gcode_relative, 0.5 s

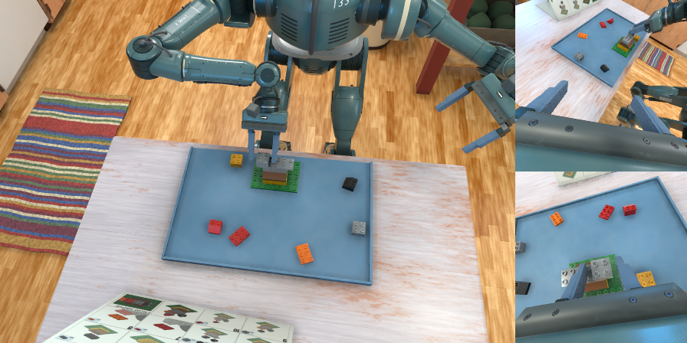R 449 -88 861, 67 2 -74, 3 -100 0, 48. L 380 348 977, 33 -69 -64, -90 -44 1, 110. Base. Camera 974 49 1735, -48 -14 -87, -18 98 -6

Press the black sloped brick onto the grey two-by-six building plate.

T1 G91 G1 X-0.6 Y42.0 Z39.4 A0.1 B0.0 C13.4 S48.2
